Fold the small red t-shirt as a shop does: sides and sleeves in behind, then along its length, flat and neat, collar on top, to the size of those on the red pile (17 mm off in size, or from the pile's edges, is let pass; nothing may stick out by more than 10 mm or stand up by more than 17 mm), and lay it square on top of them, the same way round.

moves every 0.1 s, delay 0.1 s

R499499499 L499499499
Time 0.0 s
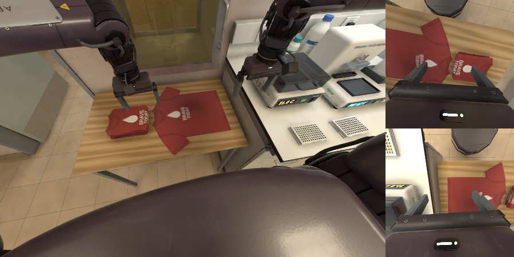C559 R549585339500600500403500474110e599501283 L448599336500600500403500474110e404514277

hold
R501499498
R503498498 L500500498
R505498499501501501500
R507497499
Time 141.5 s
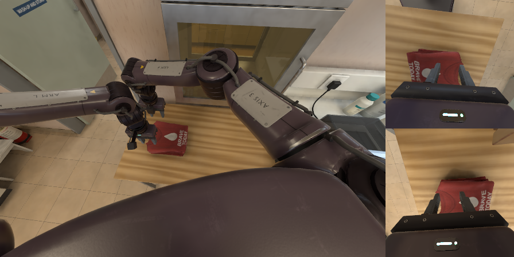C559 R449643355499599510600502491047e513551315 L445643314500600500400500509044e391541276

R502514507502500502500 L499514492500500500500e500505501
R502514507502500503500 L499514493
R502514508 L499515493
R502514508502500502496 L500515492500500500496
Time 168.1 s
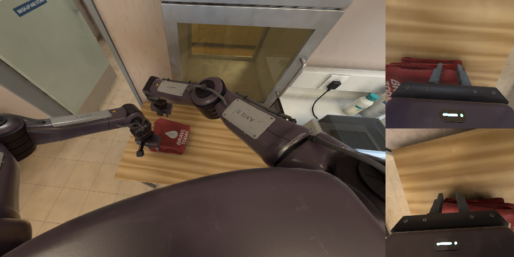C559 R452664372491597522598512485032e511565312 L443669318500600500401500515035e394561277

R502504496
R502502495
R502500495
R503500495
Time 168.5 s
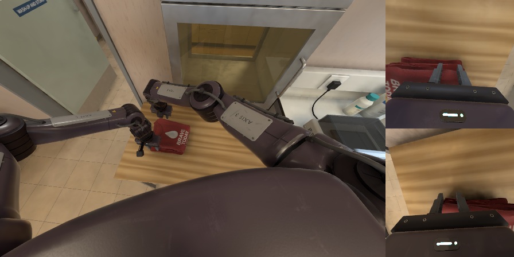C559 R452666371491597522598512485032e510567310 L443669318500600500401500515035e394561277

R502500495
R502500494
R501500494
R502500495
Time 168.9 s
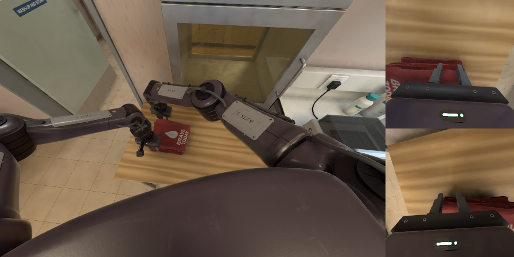C559 R452667369491597522598512485032e511567311 L443669318500600500401500515035e394561277

R501501494
R501500495
R501500494
R502500495
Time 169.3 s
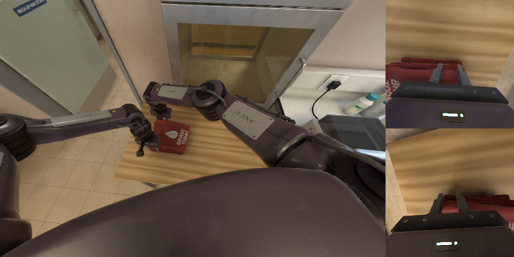C559 R451667368491597522598512485032e511567311 L443669318500600500401500515035e394561277

R502500495
R502499495
R501499495
R501499495
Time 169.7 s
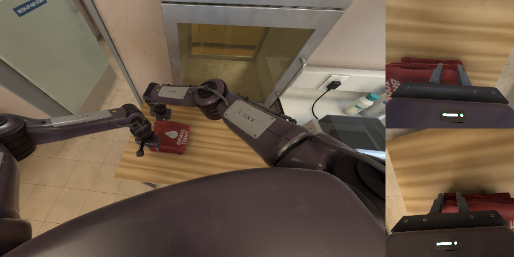C559 R451668366491597522598512485032e512567312 L443669318500600500401500515035e394561277

R501499494
R502499494
R502499495
R501499495
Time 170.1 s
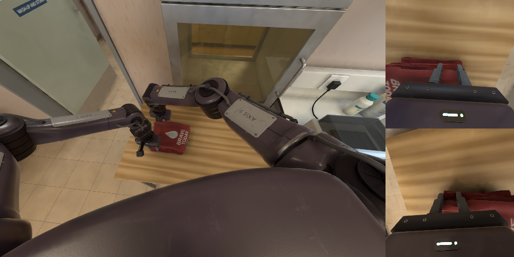C559 R451668365491597522598512485032e513567313 L443669318500600500401500515035e394561277

R501499495
R501499495
R501499495
R501499495
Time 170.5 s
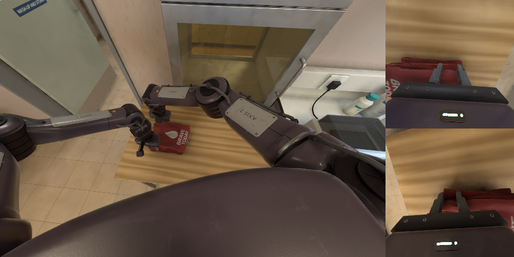C559 R450668363491597522598512485032e514566313 L443669318500600500401500515035e394561277

hold
hold
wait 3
R503499498
hold
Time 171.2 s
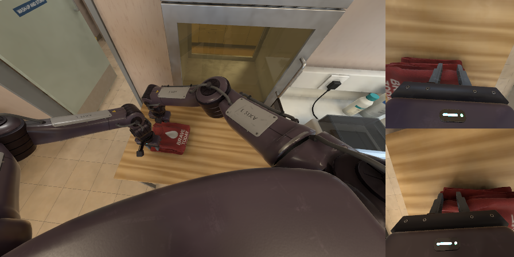C559 R450668362491597522598512485032e514566313 L443669318500600500401500515035e394561277

R503499499
hold
hold
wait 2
Re500510497
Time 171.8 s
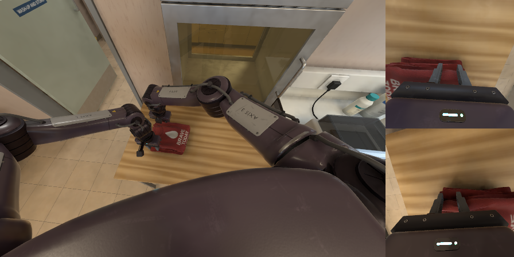C559 R450668363491597522598512485032e515566314 L443669318500600500401500515035e394561277

Re503516496
Re503517496
R502499498e502515496
Re502514496
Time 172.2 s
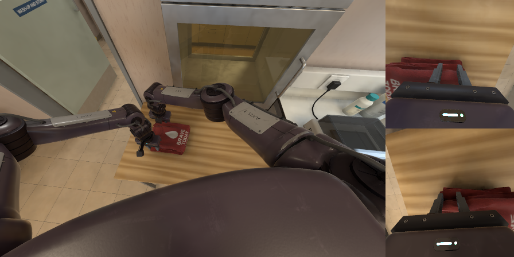C559 R450668362491597522598512485032e517572313 L443669318500600500401500515035e394561277

Re502514495
Re502514495
Re502513495
Re502513495
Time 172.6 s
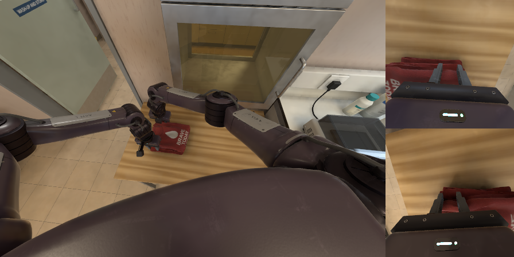C559 R450668362491597522598512485032e519577312 L443669318500600500401500515035e394561277

Re503514494
R501499499e503515493
Re503514493
Re503514492
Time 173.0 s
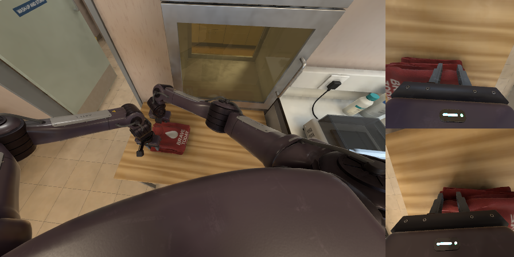C559 R450668362491597522598512485032e522583310 L443669318500600500401500515035e394561277

Re503515491
Re502515490
Re502515489
Re501514489
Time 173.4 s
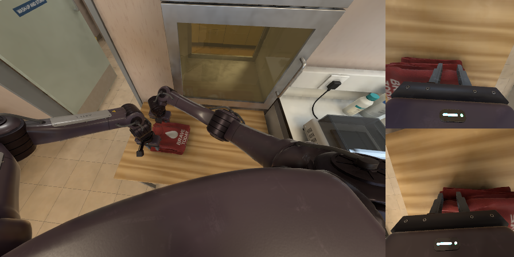C559 R451668362492597522598512485032e524591306 L443669318500600500401500515035e394561277

Re501514488
R502498500e500510491
R503498502501499500500e499502497 L502499498500499500500
R503497505501499499500 L502499497
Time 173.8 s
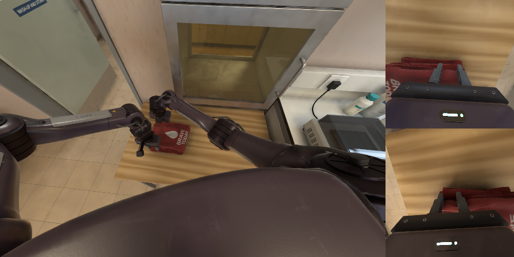C559 R451668363492597522598512485032e525597301 L443669318500600500401500515035e394561277

R504497508501500498500 L501499496
R503497511501500498500 L500499495
R502498512501500498500 L500499494
R502498511501500497500 L500499494
